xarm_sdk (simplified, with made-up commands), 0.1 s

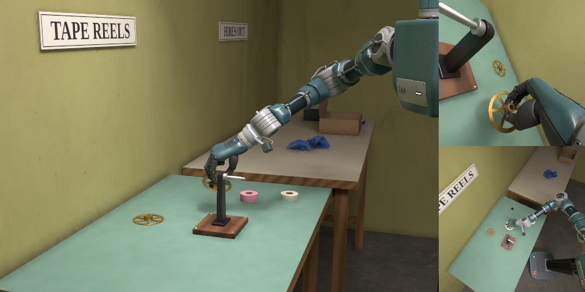R 506 -373 103, 19 -29 -94, 98 11 16, 10, tips 15 34 124, 24 58 125, 6 59 125, -10 41 57, -21 41 52. Base. Camera 762 1197 541, -16 -97 -21, -99 16 0
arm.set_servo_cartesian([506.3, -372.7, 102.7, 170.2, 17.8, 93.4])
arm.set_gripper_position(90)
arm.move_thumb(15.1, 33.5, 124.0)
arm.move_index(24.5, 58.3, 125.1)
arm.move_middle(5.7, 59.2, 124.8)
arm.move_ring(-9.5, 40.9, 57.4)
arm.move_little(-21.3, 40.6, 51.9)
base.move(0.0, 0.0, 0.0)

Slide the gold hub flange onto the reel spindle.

arm.set_servo_cartesian([471.6, -354.6, 114.4, 167.0, 25.8, 97.5])
arm.set_gripper_position(0)
arm.move_thumb(17.1, 49.4, 119.0)
arm.move_index(22.5, 50.8, 122.2)
arm.move_middle(5.6, 52.1, 121.8)
arm.move_ring(-10.1, 41.5, 56.7)
arm.move_little(-20.9, 40.6, 51.8)
base.move(0.1, 0.1, 0.0)
